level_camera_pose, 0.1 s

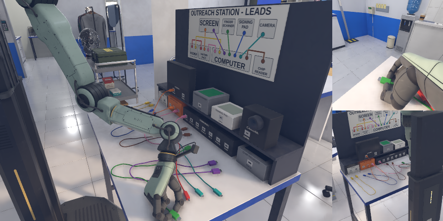R 13 568 452, 32 89 -32, -71 0 -71, 5, tips 23 39 129, 24 71 132, 8 55 74, -14 52 66. Camera 566, -1 42 91, 100 1 0
R503642363532589468429500429005t500500500i500500500m500500500r500500500

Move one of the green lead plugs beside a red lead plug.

Rt499501500i500501500r500500501
